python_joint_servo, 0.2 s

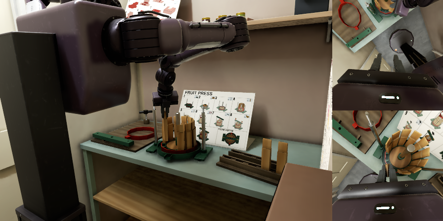R joints 93 29 -105 111 -55 -18 125, 479 7 219, 33 30 -89, 67 -74 0, 8. L joints 158 38 -115 127 -76 53 135, 333 138 479, 0 0 -100, -63 -78 0, 34. Torso joints 854. Base. Camera -394 -600 495, 80 55 -23, 55 -83 -5
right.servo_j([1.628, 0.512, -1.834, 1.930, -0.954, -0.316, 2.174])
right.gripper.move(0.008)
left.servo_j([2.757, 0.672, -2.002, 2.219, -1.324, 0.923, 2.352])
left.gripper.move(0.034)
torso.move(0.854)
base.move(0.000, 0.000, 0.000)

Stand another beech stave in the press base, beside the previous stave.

right.servo_j([1.557, 0.436, -1.877, 1.844, -0.809, -0.459, 2.173])
right.gripper.move(0.000)
left.servo_j([2.758, 0.674, -1.999, 2.223, -1.324, 0.924, 2.356])
